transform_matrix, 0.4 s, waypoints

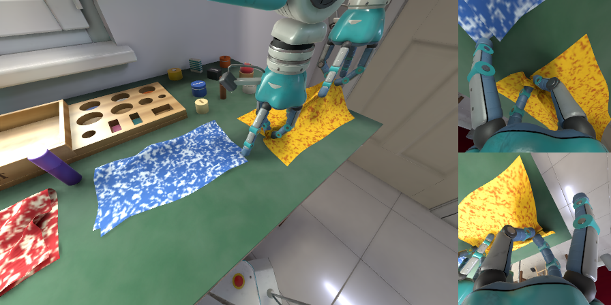R 478 -305 848, -8 -3 -100, -76 -65 8, 0, tips 0 -8 120, 76 0 122, 0 4 118, -83 0 119. L 390 -133 793, 2 -2 -100, 79 61 0, 0, tips 0 4 124, 80 0 120, 0 -8 124, -79 0 120. Base. Head -8 48. Camera 155 -11 1003, 66 -9 -74, -14 -99 0
right matrix: 0.648 -0.758 -0.075 0.478 -0.762 -0.647 -0.032 -0.305 -0.025 0.078 -0.997 0.848; gripper: 0.000; thumb: 0.000 -0.008 0.120; index: 0.076 0.000 0.122; middle: 0.000 0.004 0.118; ring: -0.083 0.000 0.119
left matrix: -0.611 0.791 0.016 0.390 0.791 0.611 -0.019 -0.133 -0.025 0.001 -1.000 0.793; gripper: 0.000; thumb: 0.000 0.004 0.124; index: 0.080 0.000 0.120; middle: 0.000 -0.008 0.124; ring: -0.079 0.000 0.120
base: 0.000 0.000 0.000
head: -0.141 0.836

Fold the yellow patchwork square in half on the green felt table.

right matrix: 0.648 -0.758 -0.076 0.478 -0.762 -0.647 -0.031 -0.305 -0.025 0.078 -0.997 0.851; thumb: 0.000 0.017 0.098; middle: 0.000 -0.028 0.085; ring: -0.085 0.000 0.118
left matrix: -0.611 0.791 0.005 0.390 0.791 0.611 -0.027 -0.132 -0.024 -0.013 -1.000 0.796; thumb: 0.000 -0.031 0.091; index: 0.076 0.000 0.122; middle: 0.000 0.035 0.073; ring: -0.076 0.000 0.122
